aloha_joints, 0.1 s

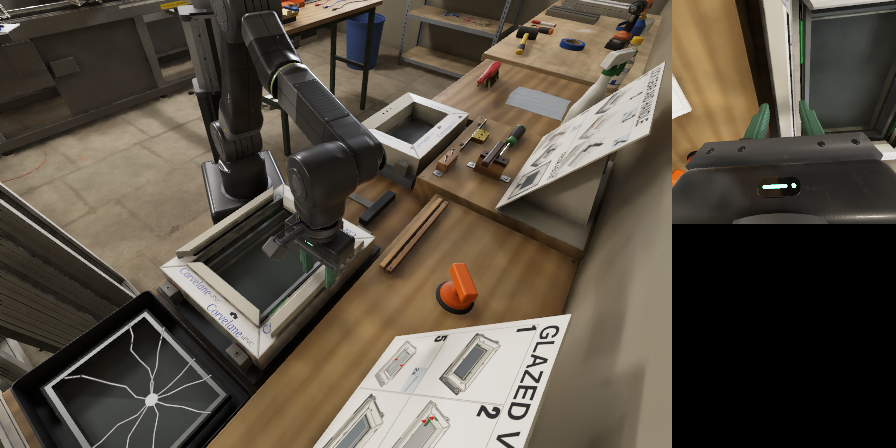R joints -12 37 64 0 80 72, 624 52 959, 0 0 -100, -87 -49 1, 42. Torso joints 344. Base. Camera 956 -68 1458, -63 28 -72, 38 93 4
[-0.208, 0.642, 1.112, -0.002, 1.390, 1.264, 0.38, 0.344, 0.000, 0.000, 0.000]

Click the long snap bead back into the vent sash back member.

[-0.208, 0.648, 1.131, -0.002, 1.365, 1.264, 0.38, 0.344, 0.000, 0.000, 0.000]
